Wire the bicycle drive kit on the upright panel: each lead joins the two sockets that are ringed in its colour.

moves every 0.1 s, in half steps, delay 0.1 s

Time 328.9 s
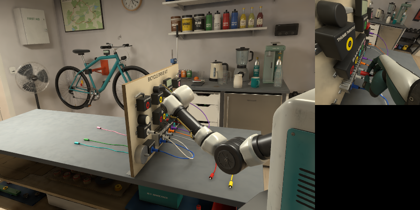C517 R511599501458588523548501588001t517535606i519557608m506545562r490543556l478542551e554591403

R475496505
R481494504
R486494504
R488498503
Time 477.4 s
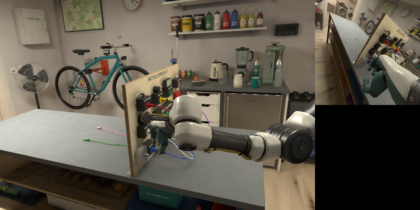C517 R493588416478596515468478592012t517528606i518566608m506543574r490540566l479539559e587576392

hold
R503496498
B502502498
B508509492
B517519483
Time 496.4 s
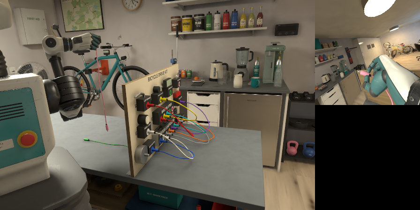C517 R424505542552538577583456466001t518535606i519556608m506545562r490543556l478542551e390575501

R431460413499522510500
R435462415498520508500
R441466421497518507500
R450472432497514507500
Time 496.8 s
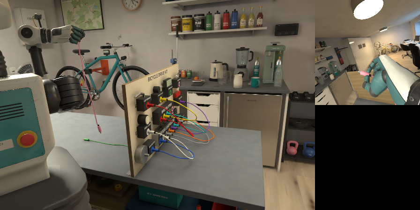C517 R410497524560542569580461455001t518535606i519556608m506545562r490543556l478542551e371565494

R460478445499512505500
R469482456499510505500
R473484463498508504500t502509496i502491495
R481488472499506503500t501505498i501494497
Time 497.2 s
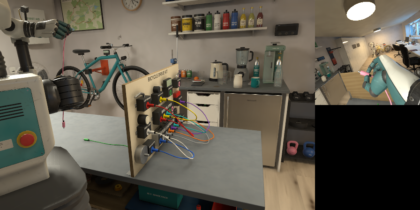C517 R402493513564545563577463448001t518535606i519556608m506545562r490543556l478542551e362558488

Rt501504498i501495497
hold
R501498497
hold
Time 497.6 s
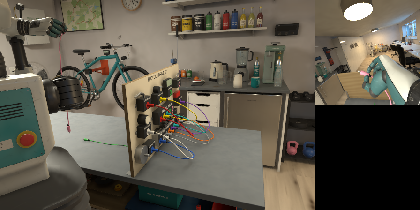C517 R399491509565546561576464446002t518534606i519556608m506545562r490543556l478542551e360556486

hold
hold
R500496496
R500486496e503490501
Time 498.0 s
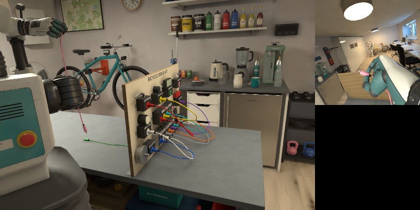C517 R400491509565546561576464446002t518534606i519556608m506545562r490543556l478542551e360556486

R501470495e504472500
R501452495e503454498
R500444493e505446497
R498446497e505448497
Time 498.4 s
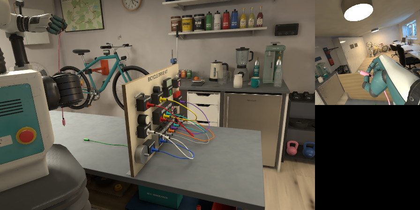C517 R400487509565546561576464446002t518534606i519556608m506545562r490543556l478542551e361551486

R496454498e505456497
R497470499e505474497
hold
hold
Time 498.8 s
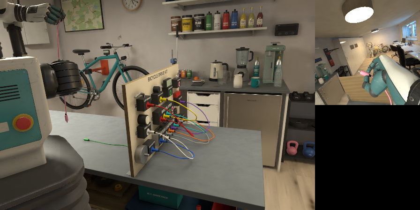C517 R400478509565546561576464446002t518534606i519556608m506545562r490543556l478542551e361542486

R498500497
hold
hold
hold
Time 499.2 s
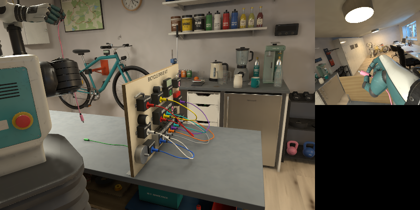C517 R399478510565546561576464446002t518534606i519556608m506545562r490543556l478542551e361543485

B499500500
B496499502
B491497504
B486496506
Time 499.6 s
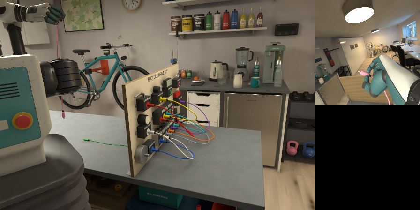C517 R399478509565546561576464447002t518534606i519556608m506545562r490543556l478542551e362543485

B482494507
B477493509
B472492511
B468491514
